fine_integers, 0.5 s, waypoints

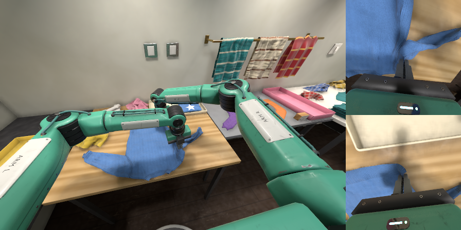R 708 -79 816, 1 -11 -99, 5 -99 11, 3. L 490 -129 842, 1 -12 -99, 6 -99 12, 3. Base. Head -12 38. Camera 140 -19 1340, 76 -16 -62, -21 -98 0
70844,-7921,81625,30353,747,73,344,48980,-12909,84222,30194,968,117,292,0,0,0,-2075,6700

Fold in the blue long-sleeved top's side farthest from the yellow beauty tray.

70887,-6486,82484,28544,711,87,44,48813,-9047,86067,28472,922,214,91,-1,-2,1,-2076,6700
